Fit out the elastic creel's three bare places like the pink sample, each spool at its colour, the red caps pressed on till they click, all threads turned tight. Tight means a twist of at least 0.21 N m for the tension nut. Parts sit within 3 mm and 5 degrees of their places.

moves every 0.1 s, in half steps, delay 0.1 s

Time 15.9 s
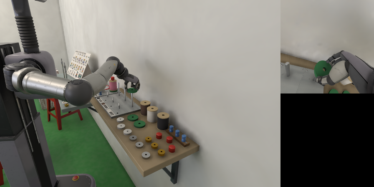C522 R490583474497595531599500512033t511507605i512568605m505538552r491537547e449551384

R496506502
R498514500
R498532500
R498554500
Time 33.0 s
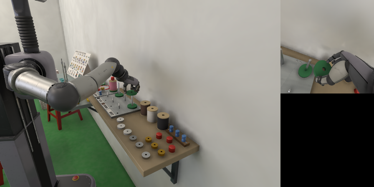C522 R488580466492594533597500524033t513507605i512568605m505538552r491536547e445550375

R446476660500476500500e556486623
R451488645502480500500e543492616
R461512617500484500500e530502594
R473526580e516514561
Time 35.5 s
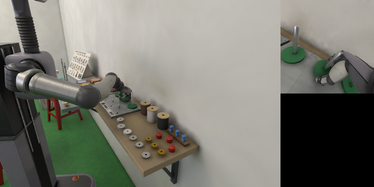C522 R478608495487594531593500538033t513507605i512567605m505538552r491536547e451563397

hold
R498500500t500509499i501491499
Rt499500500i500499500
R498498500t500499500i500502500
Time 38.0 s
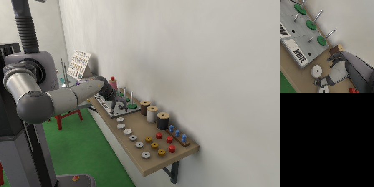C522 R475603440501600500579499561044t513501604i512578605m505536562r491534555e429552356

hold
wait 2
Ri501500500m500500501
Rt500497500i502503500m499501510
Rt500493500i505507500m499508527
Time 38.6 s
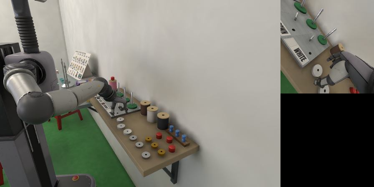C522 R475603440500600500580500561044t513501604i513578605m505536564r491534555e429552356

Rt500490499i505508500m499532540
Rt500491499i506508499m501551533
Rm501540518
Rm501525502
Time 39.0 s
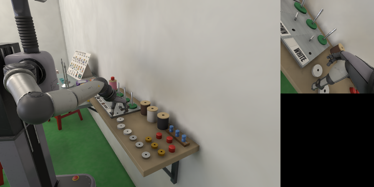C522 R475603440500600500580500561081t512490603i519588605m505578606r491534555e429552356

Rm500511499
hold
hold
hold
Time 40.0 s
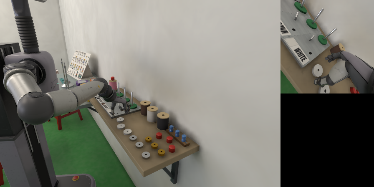C522 R475604440500600500580500561059t513505605i520576606m505577605r491534555e429553356

R500508502i500496500m500495500
R500508502i500495500m500497500
R498508502t500504500i500499500
R498508502t500501500i500498500
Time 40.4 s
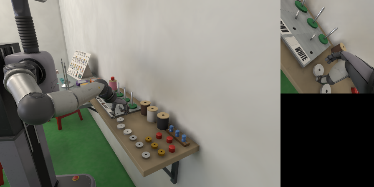C522 R475605440500600500580500561050t513509605i520572605m505571605r491534555e429553356

R498510502t500505500i500498500m500498500
R500514502t500499500i500499500m501500500
R500518500
R500520500t500497500m500501500
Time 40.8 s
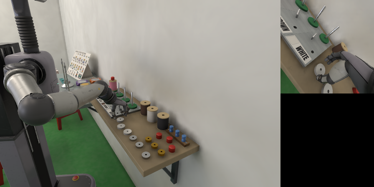C522 R475607440500600500580500561045t513511605i520570605m505569605r491534555e429554356

R498520502
R498514502
hold
hold
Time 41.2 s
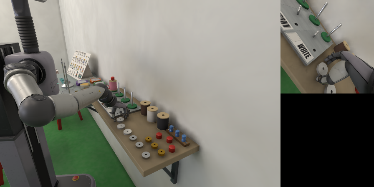C522 R475610440500600500580500560048t513509605i520570605m505570605r491534555e429555357

hold
hold
R500502502t500505500i500495500m500495500
R500504502
Rt500505500i500495500m500495500
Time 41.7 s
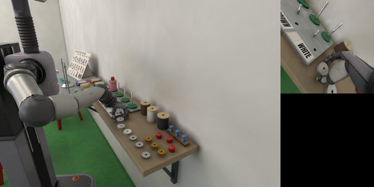C522 R475611440500600500580500561042t513512605i520566605m505567605r491534555e429555357

R498502502t500504500i500495500m500495500
Rt500504500i500495500m500495500
Rt500504500i500495500m500495500
R500494502t500505500i500495500m500495500
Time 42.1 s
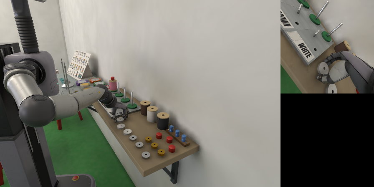C522 R475611440500600500580500561035t512513605i520561605m505561605r491534555e429555357

R500484502i500495500m500495500
R500470502t500501500i500494500m500499500
R500458502t501506499i500497499m500498499e498488496
R498464502t501513497i499495498m500495498r500500498e498494498
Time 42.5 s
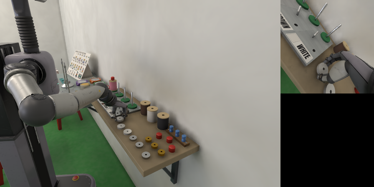C522 R475607440500600500580500561032t512513605i520557606m505559605r491534555e429554356

Rt501517497i499495498m500494498
Rt501512498i499495499m500495499r500500497
Rm500495498
Ri499494499r500500498
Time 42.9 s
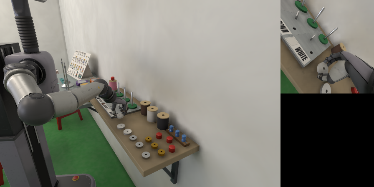C522 R475605440500600500580500561030t512516604i520559605m505559605r491534552e429553356

Rr500500498
R497484508500498500500t501512498r500500498
R493460520500496500500r500500498
R481444551500492500500i499493498r500501498
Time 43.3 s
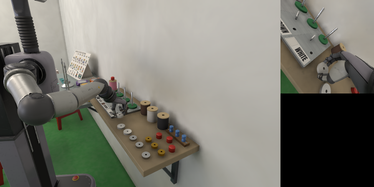C522 R475603441500600500579500561030t513516604i520559605m505559605r491534550e429553357

R466446592500488500500m500494498r500501498
R450458627500482500500t501513497r500501498e577494579
R443472648500478500500e587500605
R440478656500474500500t501514497r500501499e586500621
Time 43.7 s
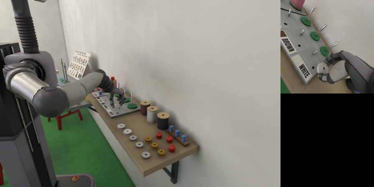C522 R469596455500600500575500566030t512516604i520558605m505559605r491535548e436551363

R438482658500472500500e578498631
R438484658500472500500e567498640
R438482658500472500500i499492498r500501499e555494645
R438484658500474500500t501515497e541494650
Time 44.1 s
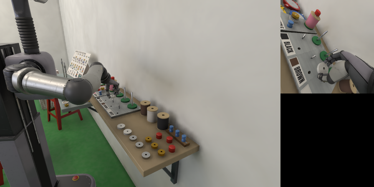C522 R460593480500600500564500577030t513516604i520558605m505559605r491536547e449551383

R436486658500476500500m500493498e527498653
R443498642502480500500
R453520615502484500500
R467534576
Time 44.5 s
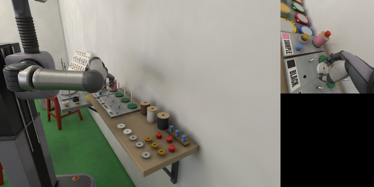C522 R449592506500600500553500585030t512516604i520558605m505559605r491536546e454550412

R482534539
R493524516
R498514504
hold
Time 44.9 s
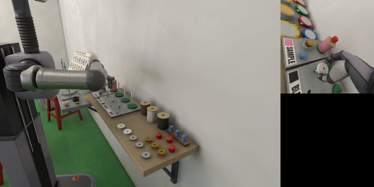C522 R447597511500600500551500586030t512516604i520558605m505559605r491536546e454552418

R498502500500498500500
hold
hold
hold
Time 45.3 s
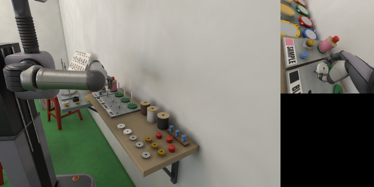C522 R447597511500600500550500587030t512516604i520558605m505559605r491536546e454552417

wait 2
R498502500502500498500
R496504498
R496508498
R498514498
R500524500e498520498
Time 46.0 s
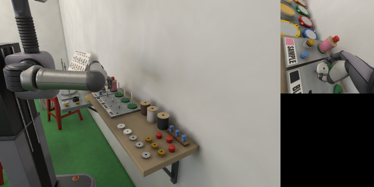C522 R447598511501600501550499587030t512516604i520558605m505559605r491536546e454553417

R500536500
R500544500
R498544500
R498534500
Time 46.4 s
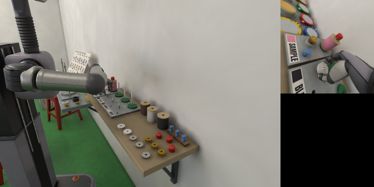C522 R447603511501600501550499587030t512516604i520558605m505559605r491536546e454556417

R498522502
hold
hold
hold
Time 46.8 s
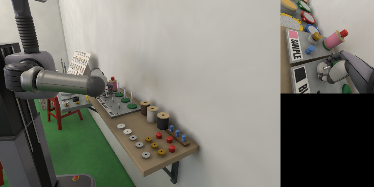C522 R447608511501600501550499587030t512516604i520558605m505559605r491536546e453558417

hold
Rt500508499i499496499m500497499
R498498500t500499500i500499500m500499500
R498496500t500498500i500502500m500502500
R498494500t500498500i500503500m500503500
R500478498500502500500t500497500i500504500m500504500
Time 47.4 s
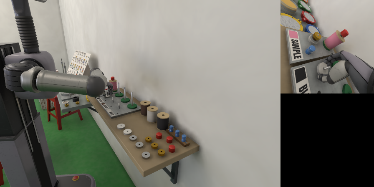C522 R447608511501600501550499587034t512514604i520559605m505560605r491536546e453558417

R502460494500506500500t500495500i500507500m500507500r500499502
R512436469500514500500t500497500i500507500r500499504e506472472
R526424438500522500500r500499504e506468441
R542436399500530500500m500502500r500499505e502472408
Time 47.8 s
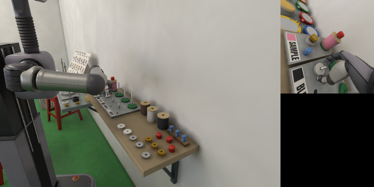C522 R447603510501600501553499585043t512510604i520566605m505566605r491535548e454555416

R554460372500536500500r500499505e495476382
R559484356500544500500e484486369
R563498350498548500500r500499503e472498371
R563504348498552500500e462500372
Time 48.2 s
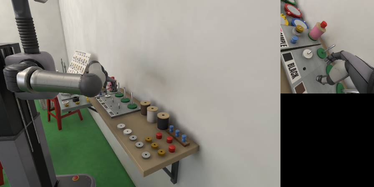C522 R457595489501600501570498571045t512510604i520568605m505568605r492534554e452551394

R563508348498554500500e452504377
R563510348498558500500
R563510348498560500500
R565510350498560500500
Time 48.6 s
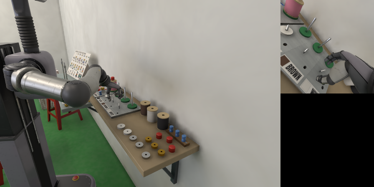C522 R468596464501600501588499547045t512510604i520568605m505568605r492533555e445552374

R565508350500560500500e434498412
R565508350500560500500e433502420
R563508348500560500500
R563508348498558500500
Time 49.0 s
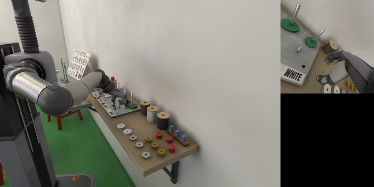C522 R478598440501600501599499515045t512510604i520568605m505568605r492533555e434551361

R563508350498556500500
R565508350498552500500
R565510350498548500500e454498467
R563512352500542500500e456504471
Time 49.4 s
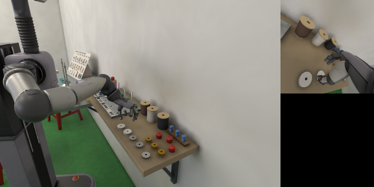C522 R488599418500600500599500487045t512510604i520568605m505568605r492533555e427550355

R557518360500538500500
R545530391500528500500
R529538426498520500500
R516534461
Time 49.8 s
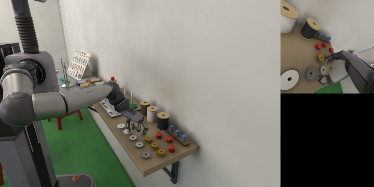C522 R499603394500600501594500465045t512510604i520568605m505568605r492533555e421551350

R507522484498506500500
R502510496
hold
hold
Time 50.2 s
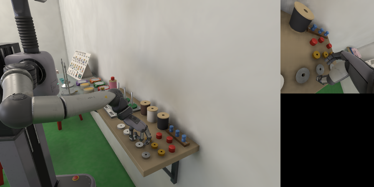C522 R500607390500600500592500461045t512510604i520568605m505568605r492533555e421551350

hold
R498514504t501505500i500495500m500495500
R498528504
R498530502t500505500i500495500
R500520502t500504500i500495500m500495500
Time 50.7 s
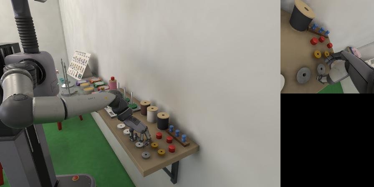C522 R500609390500600500592500461039t513513604i520565605m505564605r492533555e421552351

Rt500504500i500495500m500495500
Rt500504500i500495500
R498502502t500504500i500495500m500495500
Rt500505500i500495500m500495500
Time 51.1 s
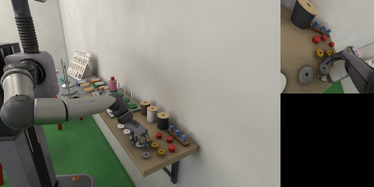C522 R500611390500600500592500461030t512516605i520559605m505559605r492533555e422553351

Rt500505500i500495500
R500500500t500501500i500495500m500501500
R500494500t501506499i500498499m500498499
R500486500t501512497i499496498m500495498r500501498
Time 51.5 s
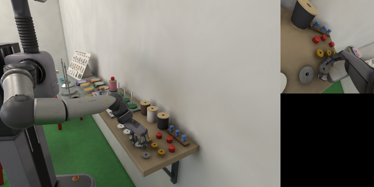C522 R500611390500600500592500461027t512516605i520555606m505557605r492533555e422553351

R498470502t501516496i499495498m500493498r500500497
R498456502t501512498i499496499m500495499
R498462502i499495499m500494498r500500498
Ri499494499r500500498
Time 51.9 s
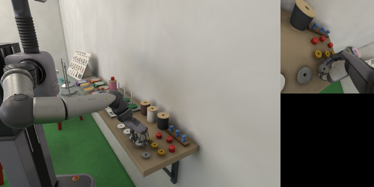C522 R500607390500600500592500461024t513519604i520556605m505557606r492534553e421551350

Rr500500498
hold
Rr500500498
hold
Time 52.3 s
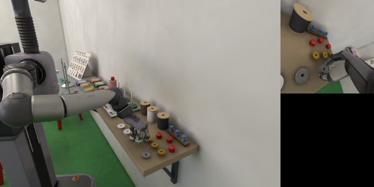C522 R500605390500600500592500461024t512519605i520555605m505556605r492534550e421551350

R497484510500498500500
R491460523500494500500r500501498
R479446551500490500500
R462448593500484500500e514492507
R446462626500478500500e529502518
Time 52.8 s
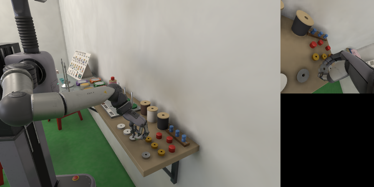C522 R499601393500600500593500463024t512519605i520555605m505556605r492535548e421549350

R437476646500472500500t501513497m500493498r500501499
R433484654500468500500t501515496i499493498m500492497
R432488657500466500500t501516496r500501499
R432490659500464500500e568504560
